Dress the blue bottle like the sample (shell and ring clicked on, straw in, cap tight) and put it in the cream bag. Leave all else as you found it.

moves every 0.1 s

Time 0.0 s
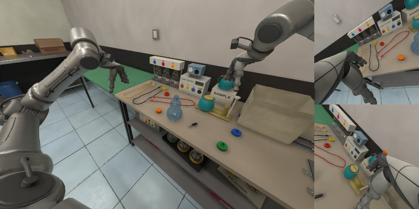C535 R584547362500600500533500594104t509490633i525612635m507613635r489613631e631526277 L451558379500600500467500406104t509510633i525388635m506387635r489387631e379561324 E519535

R501499499 L500499499
E490502
E465506
R500500498 E431513
E401518
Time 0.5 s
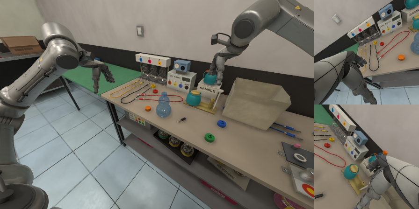C537 R561546374500600500517500599104t509490633i525612635m507613635r489613631e621526298 L428558370500600500483500401104t509510633i525388635m506387635r489387631e365560303 E509537

E386521
R501499499 E391520
E416515
hold
hold
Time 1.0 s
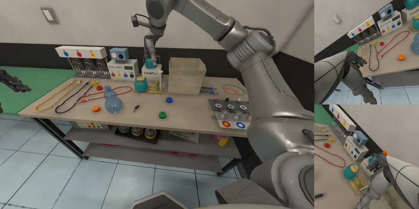C541 R490545388500600500471500596104t509490633i525612635m507613635r489613631e578524346 L373556324500600500528500404104t509510633i525388635m506387635r489387631e346558236 E483542

hold
hold
hold
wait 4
Re500499501 Le500499500
R501500499e501498501 L502500499e500498499
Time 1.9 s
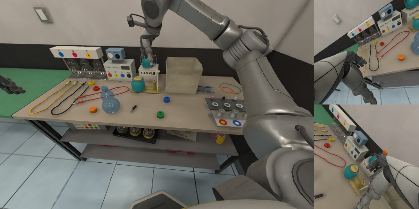C541 R488546387500600500470500595104t509490633i525612635m507613635r489613631e577525347 L371557322500600500530500405104t509510633i525388635m506387635r489387631e346559234 E482542

Re501496501 Le501497498
Re501496502 Le501497498
Re502494502 Le501496497
Re502494502 Le501495497
Re502493501 Le501494496
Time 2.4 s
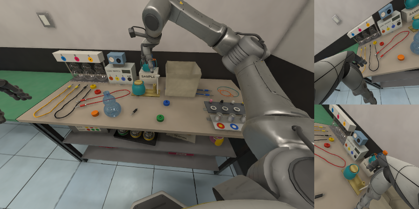C541 R488553387500600500470500595104t509490633i525612635m507613635r489613631e578529348 L372565322500600500530500405104t509510633i525388635m506387635r489387631e347564232 E482542

Re502492501 Le501493496
Re502492501 Le501494496
Re502493502 Le502494496
Re502492502 Le502493496
Re502491501 Le502492495
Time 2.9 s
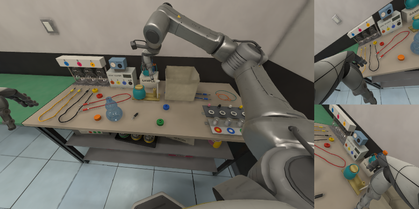C541 R488563387500600500470500595104t509490633i525612635m507613635r489613631e579534348 L372574322500600500530500405104t509510633i525388635m506387635r489387631e347570228 E482542

Re502492501 Le502494496
Re501493501 Le503494497
Re501491501 Le503493496
Re502490501 Le503492496
Re502491501 Le503492496
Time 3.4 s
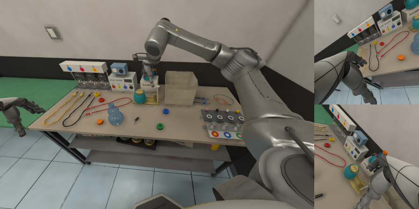C541 R488574387500600500470500595104t509490633i525612635m507613635r489613631e581539348 L372585322500600500530500405104t509510633i525388635m506387635r489387631e348576225 E482542

Re501491501 L501499499e503492496
Re501492501 Le504492496
R501499499e501491501 Le504492496
Re500492500 Le503493497
Re500495500 L501499499e503496499
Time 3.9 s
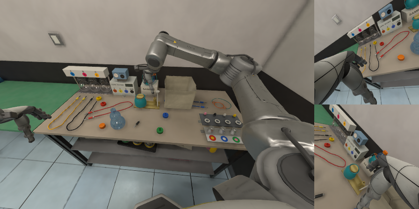C541 R488584387500600500470500595104t509490633i525612635m507613635r489613631e582544349 L372595322500600500530500405104t509510633i525388635m506387635r489387631e350582222 E482542

Le502497500
R501498500
L501498499
hold
hold
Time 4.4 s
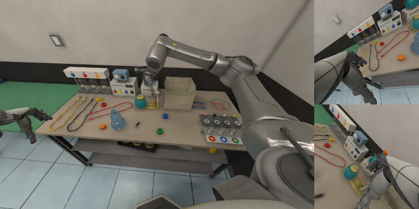C541 R488585387500600500470500595104t509490633i525612635m507613635r489613631e582545349 L372597322500600500530500405104t509510633i525388635m506387635r489387631e350583221 E482542

hold
B502501501
B511503505
B524507510
B534510514
B537511515
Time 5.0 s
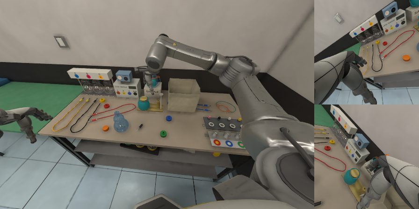C541 R488585388500600500470500595104t509490633i525612635m507613635r489613631e581545350 L371596323500600500530500405104t509510633i525388635m506387635r489387631e349583223 E482542

B533509513
B522506508
hold
hold
hold
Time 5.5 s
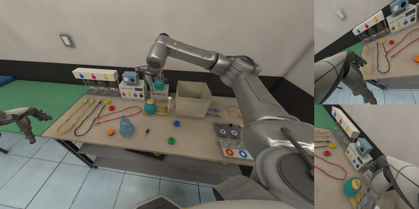C542 R489585387500600500470500595104t509490633i525612635m507613635r489613631e583544348 L372596321500600500530500405104t509510633i525388635m506387635r489387631e350582221 E482542

hold
hold
hold
hold
hold
